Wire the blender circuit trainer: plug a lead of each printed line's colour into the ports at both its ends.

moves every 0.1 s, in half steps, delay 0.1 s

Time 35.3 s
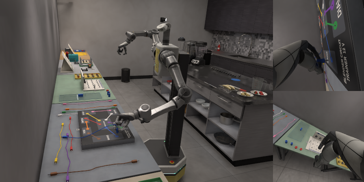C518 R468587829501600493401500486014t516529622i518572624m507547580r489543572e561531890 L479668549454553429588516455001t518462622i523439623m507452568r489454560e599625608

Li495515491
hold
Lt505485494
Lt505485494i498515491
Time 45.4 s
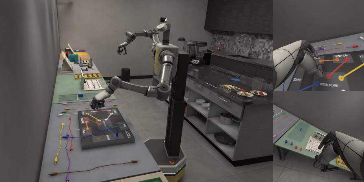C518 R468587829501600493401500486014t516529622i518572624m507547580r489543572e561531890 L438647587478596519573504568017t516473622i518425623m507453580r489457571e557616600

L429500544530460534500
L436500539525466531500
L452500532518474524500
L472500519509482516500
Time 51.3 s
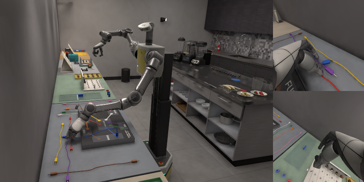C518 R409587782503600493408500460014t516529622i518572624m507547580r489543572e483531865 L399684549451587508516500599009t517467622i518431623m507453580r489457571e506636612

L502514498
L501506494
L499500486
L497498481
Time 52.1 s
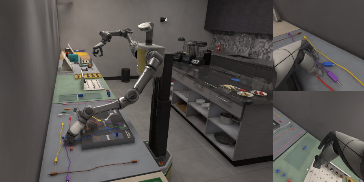C518 R409587782503600493408500460014t516529622i518572624m507547580r489543572e483531865 L397687543451587508516500599010t517468622i518430624m507453580r489457572e501632612

L502480500
L503474507
L505480505
hold
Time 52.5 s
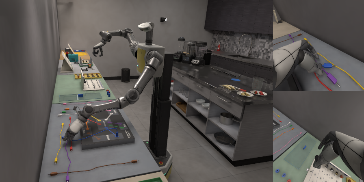C518 R409587782503600493408500460014t516529622i518572624m507547580r489543572e483531865 L397684544451587508516500599010t517468622i518430624m507453580r489457572e502632611

hold
hold
hold
hold
L502498500499510504500
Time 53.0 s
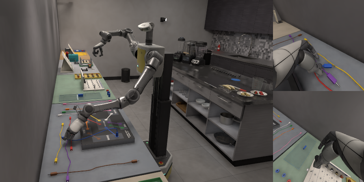C518 R409587782503600493408500460014t516529622i518572624m507547580r489543572e483531865 L397683544451587508516500599010t517468622i518430624m507453580r489457572e502632611

L502498500501520508500
L502500500504528511500
L500502500506532513500
L500500498504530513500
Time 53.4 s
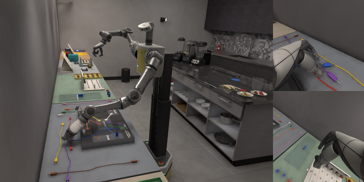C518 R409587782503600493408500460014t516529622i518572624m507547580r489543572e483531865 L397684544448584515528500596010t517468622i518430624m507453580r489457572e505632608

L502500500502524511500
L502502502503516507500
L499506504503510505500
L499510504502506502500
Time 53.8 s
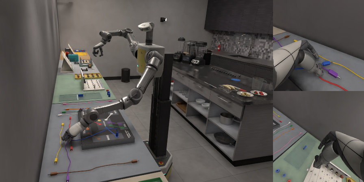C518 R409587782503600493408500460014t516529622i518572624m507547580r489543572e483531865 L397684545446580526544500590010t517468622i518430624m507453580r489457572e507628604

L502516500
L502512498
L501506496
L494502491
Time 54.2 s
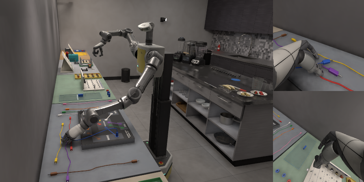C518 R409587782503600493408500460014t516529622i518572624m507547580r489543572e483531865 L396687545446579528547500588010t517468622i518430624m507453580r489457572e505627604

L491500484
L489498482
L491496482t500499501
L494494487
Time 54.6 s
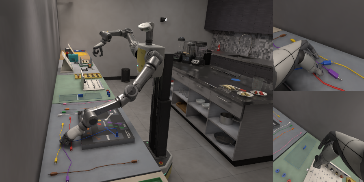C518 R409587782503600493408500460014t516529622i518572624m507547580r489543572e483531865 L394688541446579529547500588010t517468622i518431624m507453580r489457572e495619605

L499490494
L504480503
L509472508
L509478506
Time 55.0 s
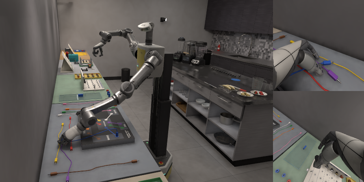C518 R409588782503600493408500460014t516529622i518572624m507547580r489543572e483531865 L392686540446579528547500588009t517468623i518431624m507453580r489457572e494618604

hold
hold
hold
hold
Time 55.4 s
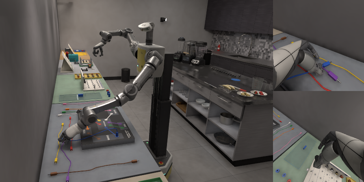C518 R409587782503600493408500460014t516529622i518572624m507547580r489543572e483531865 L393684540446579528546500589009t517467623i518431624m507453580r489457572e498620603

hold
L505494505
hold
hold
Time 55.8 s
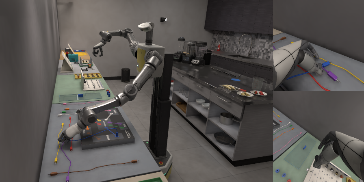C518 R409587782503600493408500460014t516529622i518572624m507547580r489543572e483531865 L393684540446579528547500589009t517467623i518431624m507453580r489457572e499621603

hold
L503498505500498500500t500501500i500499500
L503496505500494500500t499504500i499497500
L505496507500490500500t499504499
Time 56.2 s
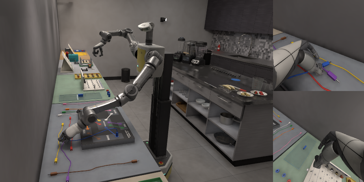C518 R409587782503600493408500460014t516529622i518572624m507547580r489543572e483531865 L393684541446579528546500589009t517468623i518430624m507453580r489457572e500622603

L506496509500484500500
L506496511500480500500
L506498511498476500500
L504498513498474500500
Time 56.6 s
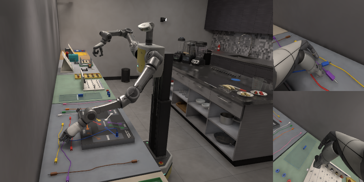C518 R409587782503600493408500460014t516529622i518572624m507547580r489543572e483531865 L394683542444580522536500593014t516471622i517428624m507453580r489457572e502627606

L506500513498474500500
L506500513500480500500
L506502513500486500500
L504500509
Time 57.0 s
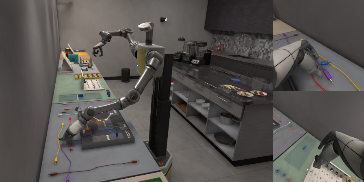C518 R409587782503600493408500460014t516529622i518572624m507547580r489543572e483531865 L394683544441580511518500598014t516471622i517428624m507453580r489457572e503634613

hold
hold
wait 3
L502498498
hold
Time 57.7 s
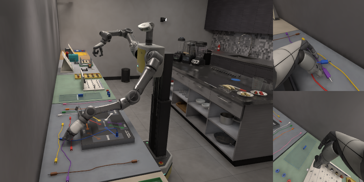C518 R409587782503600493408500460014t516529622i518572624m507547580r489543572e483531865 L395684545441580510517500599014t516471622i517428624m507453580r489457572e503634613

L502498498
hold
hold
L496500501
L489504502498498498500
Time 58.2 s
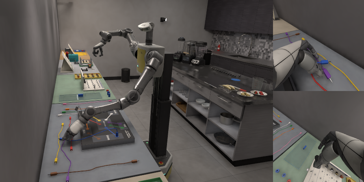C518 R409587782503600493408500460014t516529622i518572624m507547580r489543572e483531865 L394684545441580510517500599014t516471622i517428624m507453580r489457572e502634613

L486508501
L485512503
L487512504
L491514503
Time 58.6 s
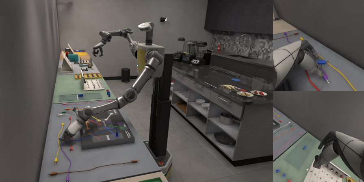C518 R409587782503600493408500460014t516529622i518572624m507547580r489543572e483531865 L391685545442581509516501599014t516471621i517428624m507453580r489457572e498632615

L495516503t500501501
L498518502
L498518502t499503503
hold
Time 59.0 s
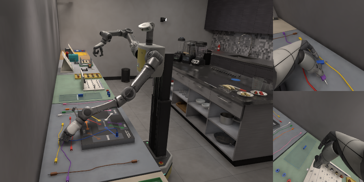C518 R409587783503600493408500460014t516529622i518572624m507547580r489543572e483531865 L389686545442581509516500599012t517469620i517428624m507453580r489457572e494629615

L504518501t499504503
L504518501t499505503
Lt499502502i500503500
L504520501t500497501i501506499
L504522501i501506500
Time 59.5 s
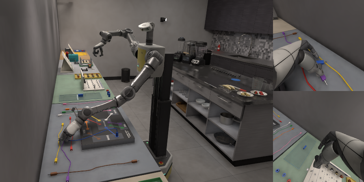C518 R409587783503600493408500460014t516529622i518572624m507547580r489543572e483531865 L389686545442581510517500599011t517468621i518429624m507453580r489457572e493629615

L504522501t501497501i501506500
Lt500498501i500505500
Lt500498502i500505500
Li500506500
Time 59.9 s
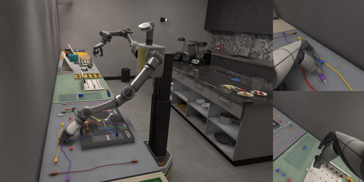C518 R409587783503600493408500460014t516529622i518572624m507547580r489543572e483531865 L389686546442581510517500599002t518463621i519436624m507453580r489457572e493629616

Lt500498502i501505500
Lt500502501i501502499
Lt501489496i503514492m500500499r500500498
Lt502477489i505525483m500500497r500500497
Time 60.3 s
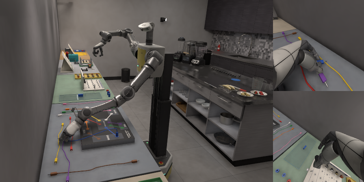C518 R409587782503600493408500460014t516529622i518572624m507547580r489543572e483531865 L389686545442581510516500599000t518462622i519438625m507453580r489457572e493629616

Lt504468482i507531476r500500497
Lt504468483i506530477m500500496r500500497
L508512501t504468483m500500497r500500497
L510500502t504468483m500500497r500500497
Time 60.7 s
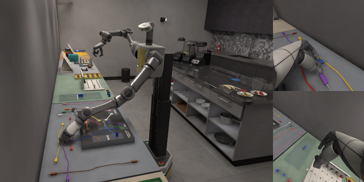C518 R409587783503600493408500460014t516529622i518572624m507547580r489543572e483531865 L389687545442581509516501599000t518461621i520438624m507453575r489457567e493629616

L514478502500500498500t504469483m500500497r500500497
L520444504499508494500t504468483m500500497r500499497
L525412507496518487500t504468482m500500497r500499497e551498454
L528398511492534476500t504468482m500500497r500499497
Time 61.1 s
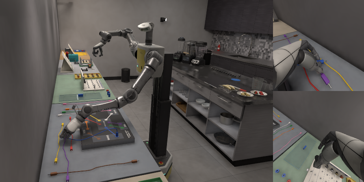C518 R409588782503600493408500460014t516529622i518572624m507547580r489543572e483531865 L391679546445583510519501598000t518461622i520439624m507453572r489456564e498632614

L530396516488548467500t504468482m500499497r500499497
L529406517482554464500t504468482
L533418520480556464500t504468482m500499498r500499499
L538434523478554465500t504468482m500499499r500498499
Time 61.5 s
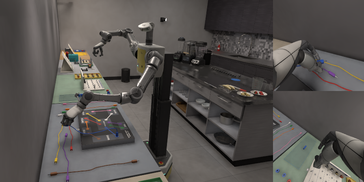C518 R409587782503600493408500460014t516529622i518572624m507547580r489543572e483531865 L398660550469594514550504586000t518461622i520439624m507452569r489455561e508625601

L544450524475554469500t504468482
L552470528472554473500t504468482i506530478
L559486531470554476500t504468482e555476463
L561498533467554480500t504468482e563482467
